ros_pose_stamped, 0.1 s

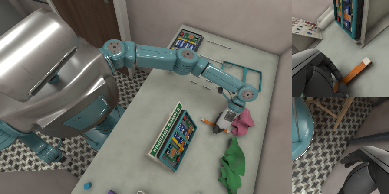R 92 -303 583, -58 -24 -78, 79 5 -61, 96, tips 15 -12 123, 21 106 124, 4 106 125. L 605 417 845, 2 -4 -100, -32 95 -5, 2, tips 17 -34 106, 18 -57 108, 6 -44 69. Base. Camera 506 53 1544, -33 29 -90, 68 73 -2
right_pose: {position: {x: 0.0923, y: -0.3034, z: 0.5827}, orientation: {x: -0.623, y: -0.708, z: 0.298, w: 0.149}}
right_gripper: {position: 0.0960}
right_thumb: {thumb_x: 0.0150, thumb_y: -0.0120, thumb_z: 0.1231}
right_index: {index_x: 0.0212, index_y: 0.1056, index_z: 0.1243}
right_middle: {middle_x: 0.0041, middle_y: 0.1063, middle_z: 0.1253}
left_pose: {position: {x: 0.6053, y: 0.4166, z: 0.8451}, orientation: {x: -0.160, y: 0.987, z: -0.023, w: 0.005}}
left_gripper: {position: 0.0016}
left_thumb: {thumb_x: 0.0175, thumb_y: -0.0340, thumb_z: 0.1060}
left_index: {index_x: 0.0184, index_y: -0.0573, index_z: 0.1077}
left_middle: {middle_x: 0.0063, middle_y: -0.0440, middle_z: 0.0686}
base: {forward: 0.0000, left: 0.0000, turn_left: 0.000}

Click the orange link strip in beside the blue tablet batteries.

right_pose: {position: {x: 0.0922, y: -0.3035, z: 0.5828}, orientation: {x: -0.622, y: -0.708, z: 0.298, w: 0.149}}
left_pose: {position: {x: 0.5990, y: 0.4233, z: 0.8802}, orientation: {x: -0.173, y: 0.985, z: -0.023, w: 0.005}}
left_gripper: {position: 0.0000}
left_thumb: {thumb_x: 0.0185, thumb_y: -0.0371, thumb_z: 0.1048}
left_index: {index_x: 0.0194, index_y: -0.0536, index_z: 0.1065}
left_middle: {middle_x: 0.0063, middle_y: -0.0440, middle_z: 0.0656}
base: {forward: -0.0001, left: -0.0001, turn_left: 0.000}
